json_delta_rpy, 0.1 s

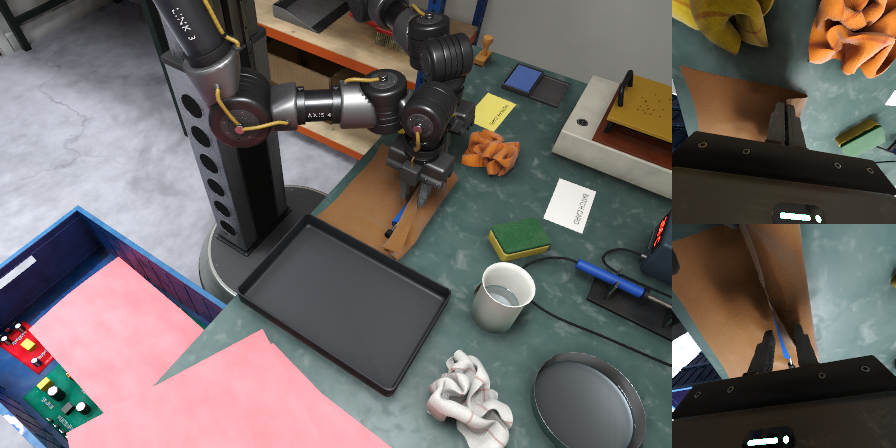R 420 -48 47, 0 3 -100, 100 0 0, 27. L 414 71 66, 14 0 -99, 99 0 14, 2. Base. Camera 637 -634 741, -35 51 -79, 83 56 0

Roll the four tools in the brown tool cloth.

{"right": {"position": {"x": -0.4, "y": -3.5, "z": 0.3}}, "left": {"grip": 0.03}}
